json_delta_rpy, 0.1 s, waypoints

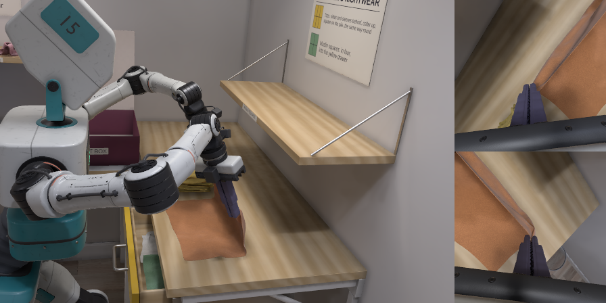R 521 -176 926, 38 0 -93, 62 -74 26, 2. L 540 106 938, 41 0 -91, -64 -72 -29, 2. Base. Camera 184 -1171 1504, 27 89 -36, 96 -26 9

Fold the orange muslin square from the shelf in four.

{"right": {"position": {"x": -20.8, "y": -0.9, "z": -7.4}, "grip": 0.04}, "left": {"position": {"x": -28.1, "y": 0.0, "z": -6.4}, "rotation": {"roll": 0.2, "pitch": -0.3, "yaw": 0.0}, "grip": 0.03}, "base": {"forward": 0.2, "left": 0.0, "turn_left": 0.0}}
